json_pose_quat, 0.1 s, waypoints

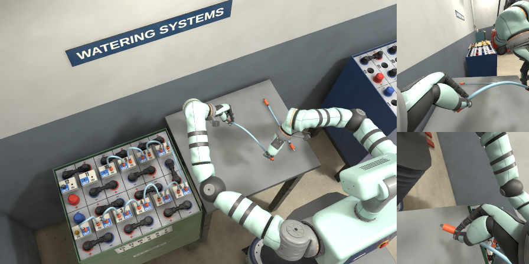R 411 92 995, 19 7 -98, -44 90 -2, 0, tips 13 30 104, 13 46 106, 5 38 53. L 578 176 1055, -44 -31 -84, -50 86 -6, 0, tips 12 -32 105, 13 -47 107, 5 -38 52. Base. Camera 9 626 2394, 39 -21 -90, -44 -90 2
{"right": {"position": [0.411, 0.092, 0.995], "rotation": [0.098, -0.226, 0.969, 0.011], "gripper": 0.000, "thumb": [0.013, 0.030, 0.104], "index": [0.013, 0.046, 0.106], "middle": [0.005, 0.038, 0.053]}, "left": {"position": [0.578, 0.176, 1.055], "rotation": [0.260, 0.240, -0.930, 0.101], "gripper": 0.000, "thumb": [0.012, -0.032, 0.105], "index": [0.013, -0.047, 0.107], "middle": [0.005, -0.038, 0.052]}, "base": [0.000, 0.000, 0.000]}

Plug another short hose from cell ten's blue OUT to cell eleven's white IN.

{"right": {"position": [0.412, 0.094, 1.001], "rotation": [0.110, -0.203, 0.973, -0.010], "thumb": [0.020, 0.072, 0.075], "index": [0.024, 0.004, 0.072], "middle": [0.005, 0.038, 0.054]}, "left": {"position": [0.578, 0.177, 1.054], "rotation": [0.258, 0.239, -0.930, 0.104], "thumb": [0.016, -0.059, 0.093], "index": [0.019, -0.019, 0.093]}, "base": [0.000, -0.001, 0.000]}
